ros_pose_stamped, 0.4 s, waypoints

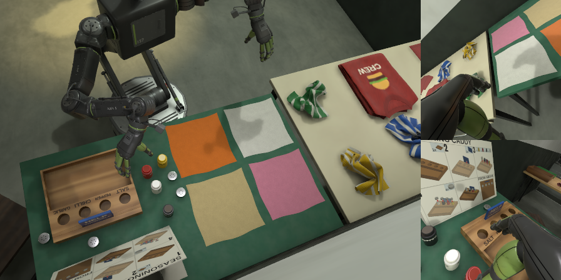R 592 -351 160, 34 2 -94, 19 -98 4, 96, tips 15 -11 123, 21 102 125, 4 106 125, -12 107 122, -28 105 102. L 430 329 206, 0 0 -100, -100 0 0, 96, tips 15 12 123, 21 -106 124, 4 -106 125, -13 -107 122, -28 -104 102. Base. Camera 1005 -482 1216, -29 34 -89, 59 80 11
right_pose: {position: {x: 0.5920, y: -0.3511, z: 0.1599}, orientation: {x: 0.981, y: 0.096, z: 0.171, w: 0.005}}
right_gripper: {position: 0.0960}
right_thumb: {thumb_x: 0.0150, thumb_y: -0.0113, thumb_z: 0.1232}
right_index: {index_x: 0.0209, index_y: 0.1016, index_z: 0.1255}
right_middle: {middle_x: 0.0041, middle_y: 0.1063, middle_z: 0.1249}
right_ring: {ring_x: -0.0121, ring_y: 0.1073, ring_z: 0.1216}
right_little: {little_x: -0.0278, little_y: 0.1045, little_z: 0.1021}
left_pose: {position: {x: 0.4299, y: 0.3289, z: 0.2061}, orientation: {x: 0.707, y: -0.707, z: -0.001, w: 0.001}}
left_gripper: {position: 0.0960}
left_thumb: {thumb_x: 0.0151, thumb_y: 0.0120, thumb_z: 0.1231}
left_index: {index_x: 0.0211, index_y: -0.1057, index_z: 0.1242}
left_middle: {middle_x: 0.0040, middle_y: -0.1062, middle_z: 0.1253}
left_ring: {ring_x: -0.0125, ring_y: -0.1069, ring_z: 0.1216}
left_little: {little_x: -0.0281, little_y: -0.1044, little_z: 0.1022}
base: {forward: 0.0000, left: 0.0000, turn_left: 0.000}

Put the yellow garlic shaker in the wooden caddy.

right_pose: {position: {x: 0.5871, y: -0.2893, z: 0.1355}, orientation: {x: 0.983, y: 0.172, z: 0.067, w: 0.006}}
right_thumb: {thumb_x: 0.0150, thumb_y: -0.0119, thumb_z: 0.1230}
right_index: {index_x: 0.0212, index_y: 0.1057, index_z: 0.1237}
right_middle: {middle_x: 0.0041, middle_y: 0.1060, middle_z: 0.1250}
right_ring: {ring_x: -0.0122, ring_y: 0.1072, ring_z: 0.1216}
right_little: {little_x: -0.0278, little_y: 0.1045, little_z: 0.1022}
left_pose: {position: {x: 0.4301, y: 0.3292, z: 0.2059}, orientation: {x: 0.707, y: -0.707, z: -0.001, w: 0.000}}
